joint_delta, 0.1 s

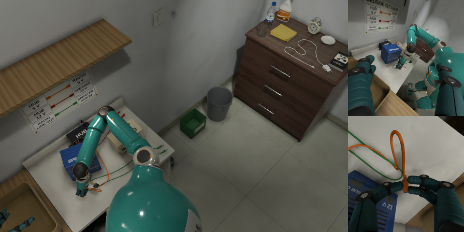R joints 107 60 -85 130 77 -79 6, 402 -110 68, 15 0 -99, 0 100 0, 7, tips 0 -13 129, 12 10 131, -12 10 131. L joints 71 57 9 97 -51 94 -103, 450 184 410, -11 -95 -30, -94 0 33, 126, tips 0 75 145, 12 -74 147, -12 -74 147. Torso joints 402. Base. Camera -241 367 1553, 18 -58 -80, -95 -30 0

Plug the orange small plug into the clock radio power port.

R500501500502499500501493t500514491i500488492m500487493 L500500500502500499502500 B494496456
